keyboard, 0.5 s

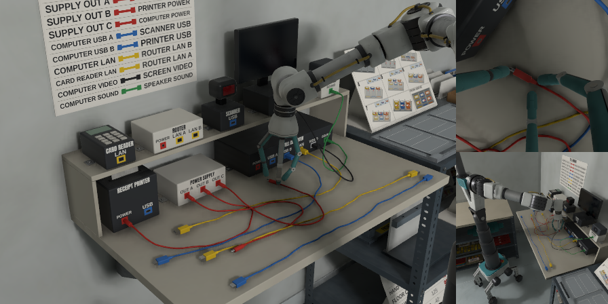R 142 746 1416, -4 100 3, 79 5 -61, 36, tips 0 -42 199, 13 8 200, -13 8 200. Base. Camera 1621, 0 42 91, 100 1 0

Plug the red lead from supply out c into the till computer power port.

> d1 f12 s1
